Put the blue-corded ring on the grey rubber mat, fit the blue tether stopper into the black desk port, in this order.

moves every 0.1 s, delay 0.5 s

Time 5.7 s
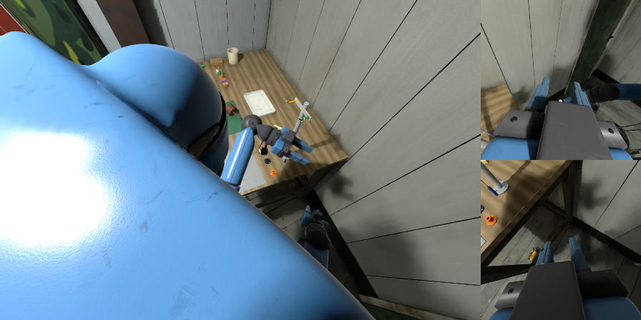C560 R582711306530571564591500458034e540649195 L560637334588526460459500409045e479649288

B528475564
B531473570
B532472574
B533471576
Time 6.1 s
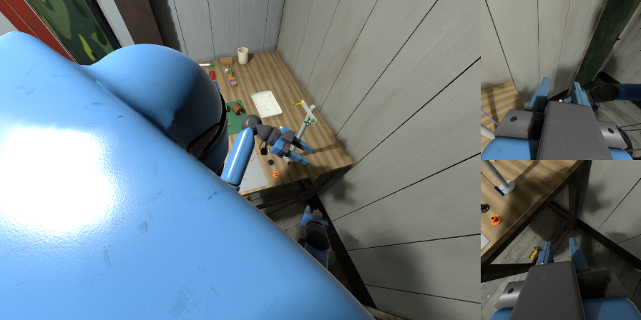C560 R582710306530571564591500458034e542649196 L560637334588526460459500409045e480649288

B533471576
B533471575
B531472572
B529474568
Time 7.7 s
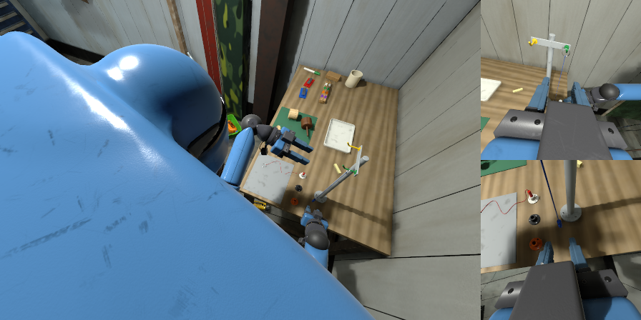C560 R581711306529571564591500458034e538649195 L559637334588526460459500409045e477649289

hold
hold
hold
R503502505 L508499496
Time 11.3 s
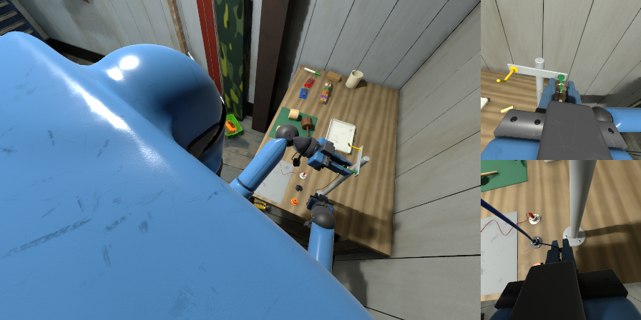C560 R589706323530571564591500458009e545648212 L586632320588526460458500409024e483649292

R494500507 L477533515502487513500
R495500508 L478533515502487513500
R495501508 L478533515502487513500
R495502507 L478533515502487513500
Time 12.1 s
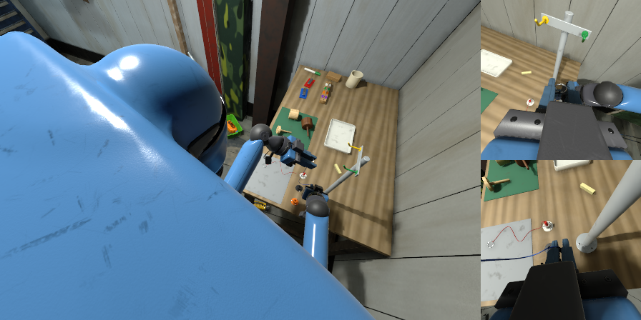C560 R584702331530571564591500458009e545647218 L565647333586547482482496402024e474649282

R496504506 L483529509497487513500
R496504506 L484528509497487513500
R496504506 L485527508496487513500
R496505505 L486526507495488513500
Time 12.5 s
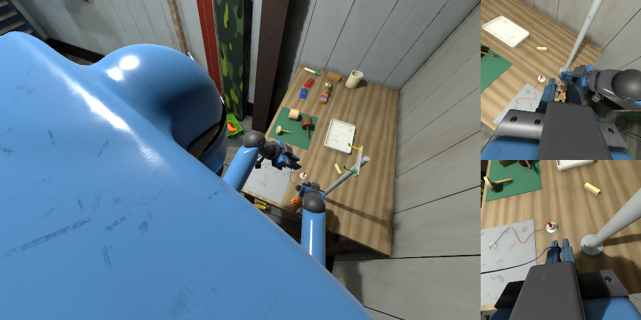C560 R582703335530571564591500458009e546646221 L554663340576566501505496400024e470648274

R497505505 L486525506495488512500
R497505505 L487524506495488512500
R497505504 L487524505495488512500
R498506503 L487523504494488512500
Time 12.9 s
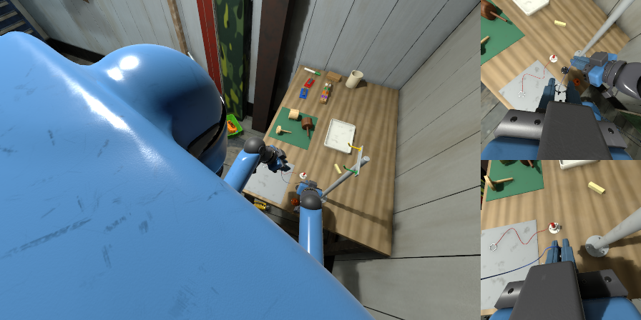C560 R580705337530571564591500458009e546645224 L547676345560579511525494403024e469648273

R498507502 L488523504494488512500
R499506501 L488523505494487512500
R500506501 L487524504494487512500
R500507500 L487527504495488512500
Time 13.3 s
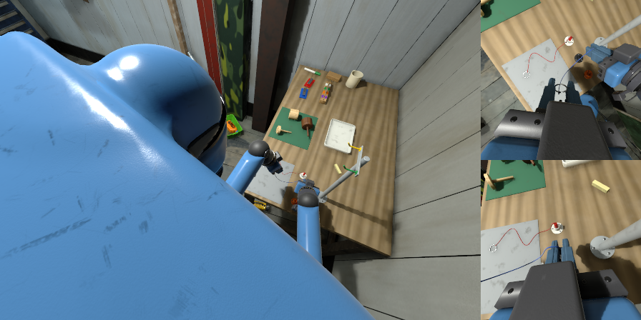C560 R579708340530571564591500458009e546644227 L541687347542590514544493411024e470648276

R500507500 L489530504495490511500
L492534502496493508500
L495536501498496504500
L497530500
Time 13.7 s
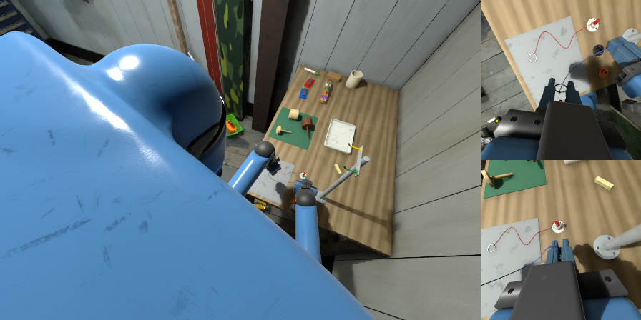C560 R578710341530571564591500458009e546644229 L536697349525596512560494420024e473649280

R499500499 L499521500
L500511500
hold
hold
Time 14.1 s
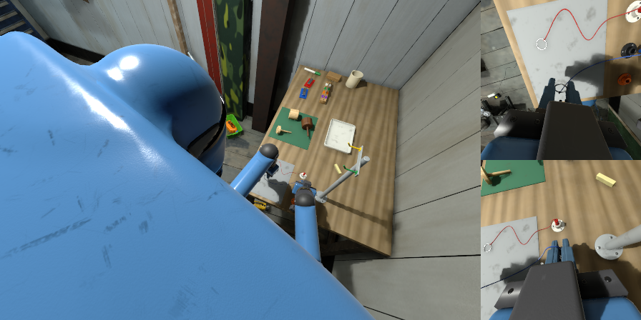C560 R578713341530571564591500458009e546643230 L531713351507600506572500431024e477649285

hold
L500500499
hold
hold
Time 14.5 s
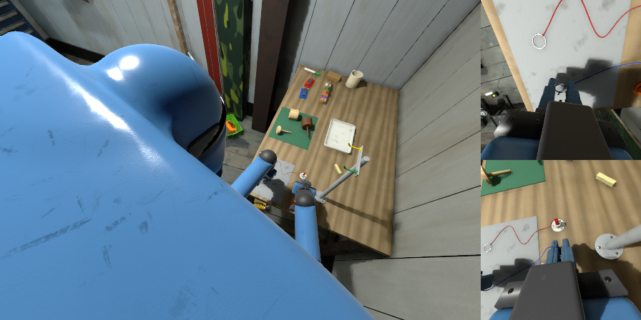C560 R578713341530571564591500458009e546643230 L530721351506600506573500431024e477649286

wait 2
R499500500 L501504499
R499501500501500500500 L500509499
R498502501 L500510500
R498502500501500500500 L500508501500499500519
L500505500
hold
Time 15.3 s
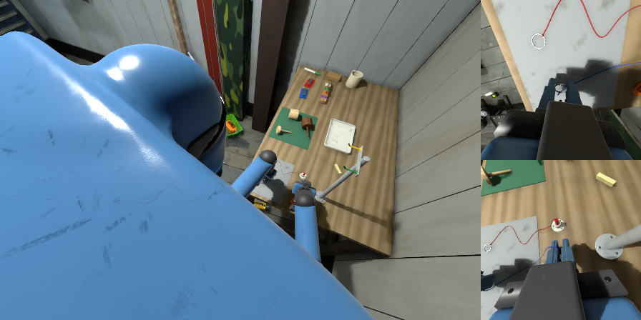C560 R578713341530571564591500458009e546643230 L531721351506600506573500431024e477649286

R500500500
hold
hold
L500498500
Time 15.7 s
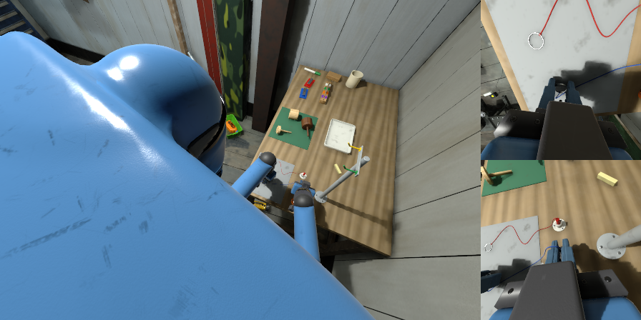C560 R577714341530570565591500458009e546643229 L531725351506600506573500432024e478649286

R500500500 L500488500
R500501500 L499477499
R500502500 L497467496502500499500
R500502500 L494460493504500497500
R499502500 L489458488507500494500
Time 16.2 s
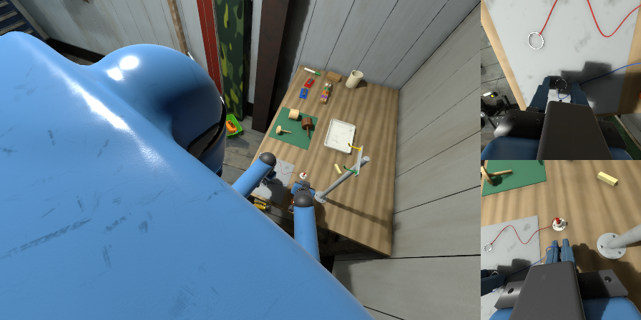C560 R577714341530570565591500458009e546643230 L531725351506600506573500432043e478649286

R499503499 L486460485508500492500
R500504499 L487468487507500493500
R500505500 L491478491505500495500
R500507500 L496489496
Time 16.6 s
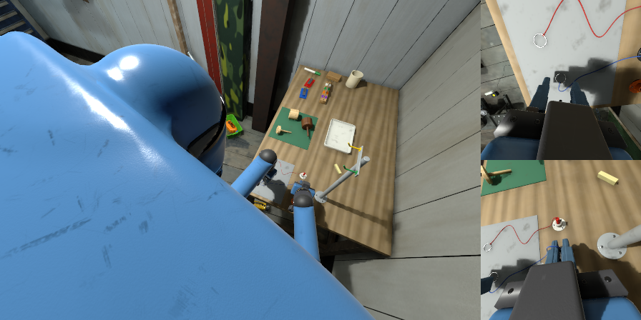C560 R577715341530570565591500458009e546643230 L530716350507599508573500432043e476649284

R500510500
R500511500 L501500501
R501511500
R501512500499500500500
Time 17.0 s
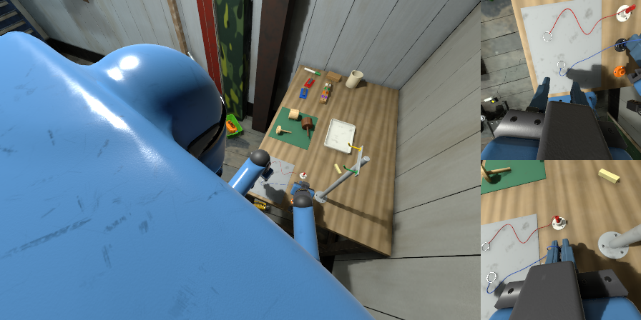C560 R578716341530570565591500458009e546643232 L525698344518597519573500432043e465647270

R501510499
hold
hold
hold
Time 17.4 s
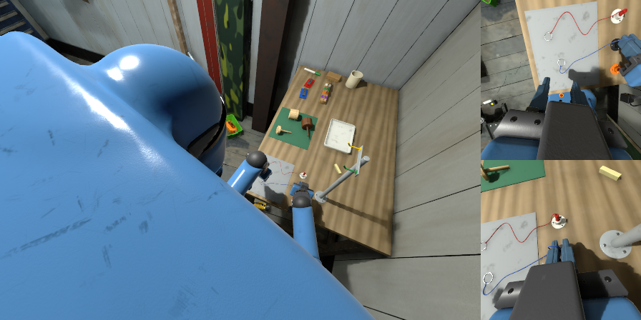C560 R577719341530569565591500458009e547642234 L524696344519596520573500432043e464647270

hold
hold
L501501503
L501502504
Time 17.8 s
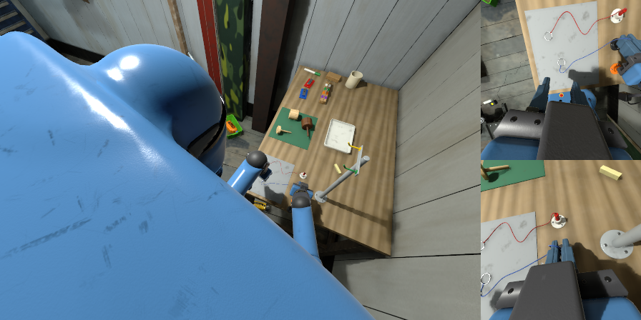C560 R578719342531569566591500458009e547642234 L524696344519596520573500432043e465647270

hold
hold
L501500502
hold
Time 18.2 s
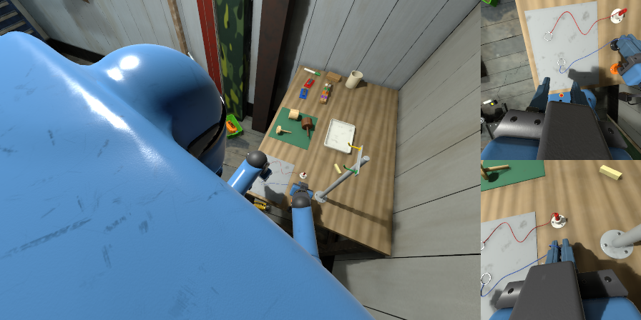C560 R578719342531569566591500458009e547642234 L524696344519596520573500432043e465647270

hold
R501507499
R501503499
R501500499
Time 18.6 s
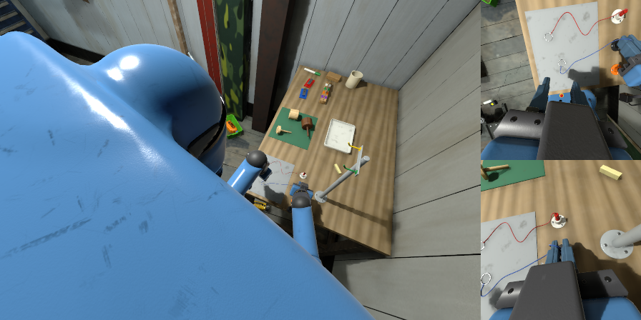C560 R578719342531569566591500458009e547642234 L524696344519596520573500432043e465647270

R501499499
R501498499
hold
R501499499
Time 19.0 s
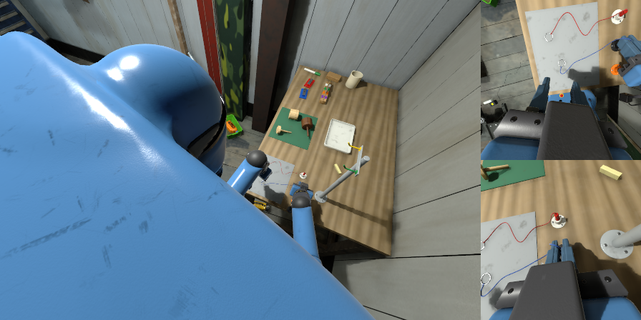C560 R578719341531569565591500458009e546642233 L524696344519596520573500432043e465647270

R501500499
hold
hold
R501500499500500500519
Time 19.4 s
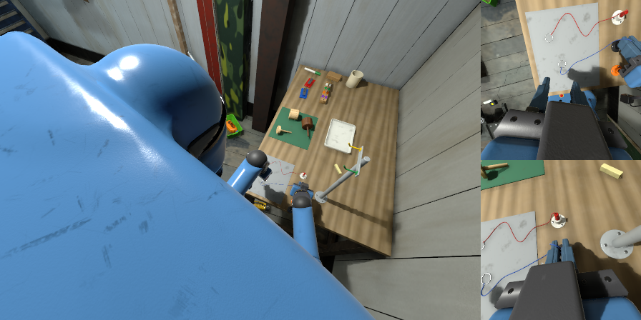C560 R577719341530570565591500458009e546642232 L524696344519596520573500432043e465647269

hold
hold
hold
hold
hold
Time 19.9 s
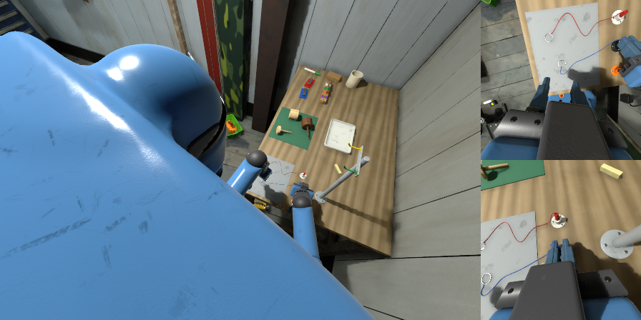C560 R577719341530570565591501458009e546642232 L524696344519596520573500432043e465647269

hold
hold
R498498497
R495494489
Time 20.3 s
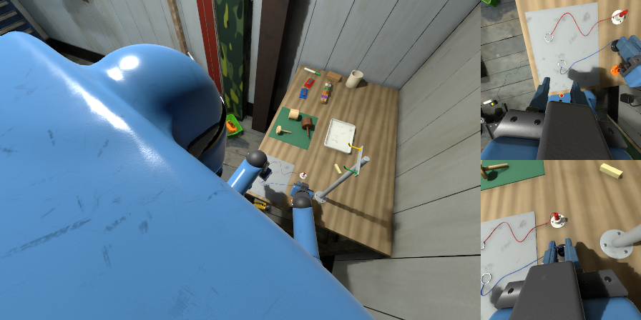C560 R578719341530570565591501458025e546642233 L524696344519596520573500432043e465647269

R491489480
R487481473
R485474469
R484471467
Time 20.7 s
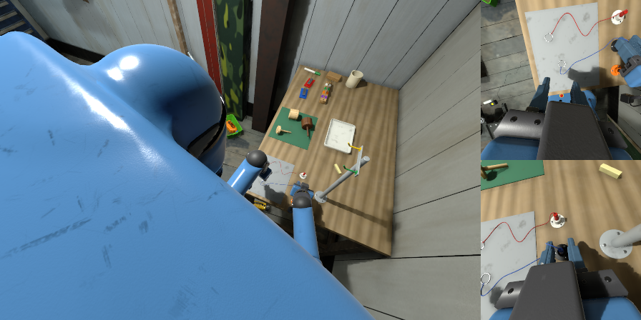C560 R578719341530570565591500458028e546642232 L524696344519596520573500432043e465647269

R486471469
R489477476
R493486485
R497494494
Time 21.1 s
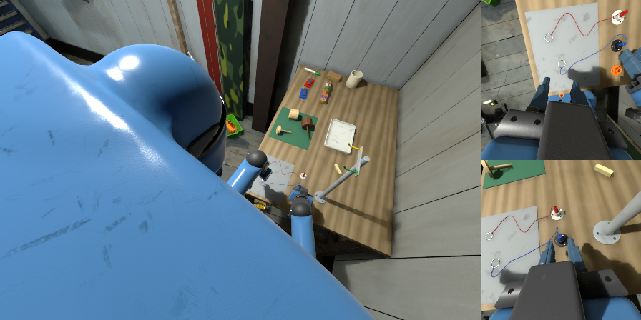C560 R572711329530570565591500458028e542648215 L524696344519596520573500432043e465647269

R499498499
hold
hold
hold
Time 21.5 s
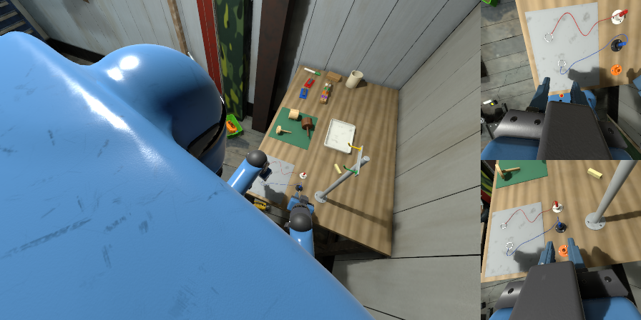C560 R567701319530570565591500458028e540649202 L524696344519596520573500432043e465647270

hold
hold
hold
hold
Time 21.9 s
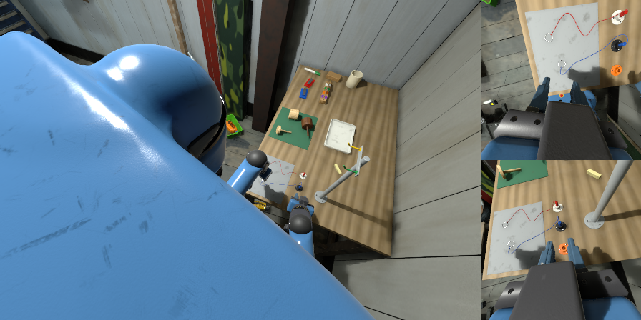C560 R567700318530570565591500458028e540649201 L524696344519596520573500432043e465647269

hold
hold
hold
hold
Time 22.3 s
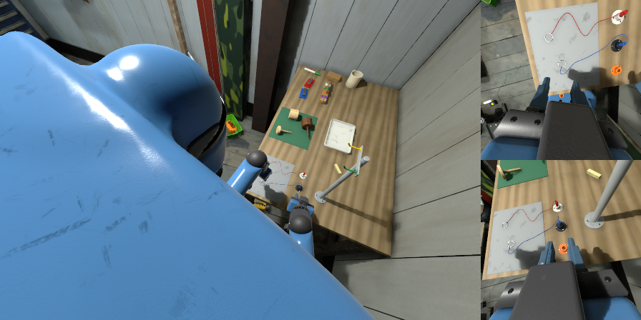C560 R567700318530570565591500458028e540649201 L524696344519596520573500432043e465647269

hold
hold
hold
hold
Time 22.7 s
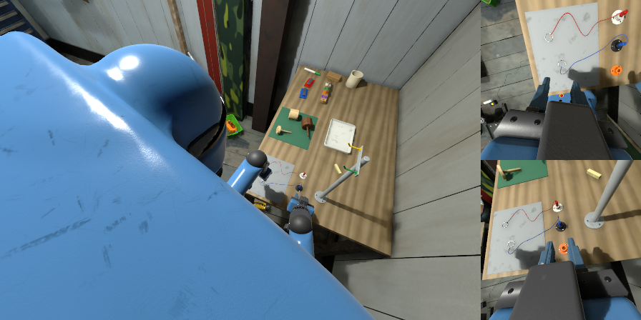C560 R567700318530570565591500458028e540649201 L524696344519596520573500432043e465647269

done
